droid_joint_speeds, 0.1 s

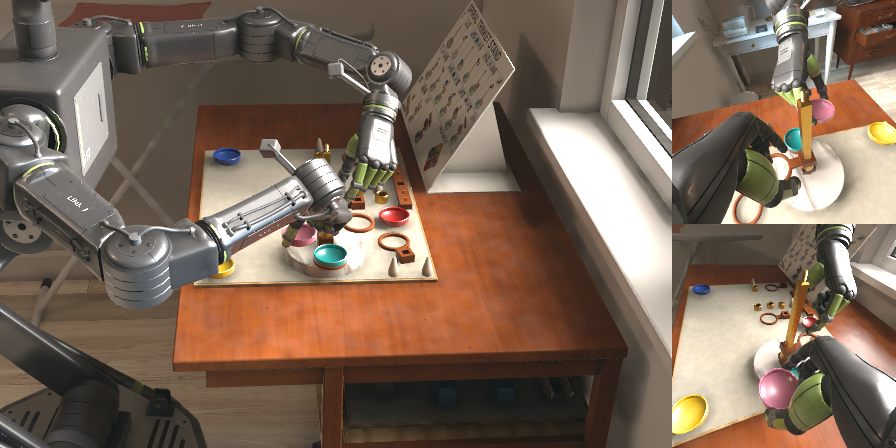R joints 78 44 -74 90 116 -67 -11, 463 -91 111, -41 24 -88, 50 86 1, 34, tips 15 13 124, 14 79 125, 6 44 64, -10 41 57, -21 40 52. L joints 93 20 -94 56 135 -74 -34, 528 22 131, -43 -11 -90, -29 96 2, 21, tips 15 -21 124, 15 -71 125, 7 -43 67, -10 -42 58, -22 -41 53. Torso joints 293. Base. Camera 608 -1557 982, -5 86 -50, 100 7 2

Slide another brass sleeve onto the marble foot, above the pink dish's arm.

[0.08, -0.91, -0.03, -1.31, -0.03, -0.15, -0.42, 0.80, 0.000, 0.000, 0.000, 0.000, 0.000, 0.000, -0.008, 0.010, -0.007, 0.000, 0.000, 0.000, 0.000, 0.000, 0.000, -0.16, 0.94, -0.03, 0.83, -0.17, 0.42, 0.32, 0.77, 0.000, 0.000, 0.000, 0.000, 0.000, 0.000, 0.000, -0.010, 0.012, 0.000, -0.017, -0.011, 0.000, 0.000, 0.000, 0.064, 0.000, 0.000, 0.00]
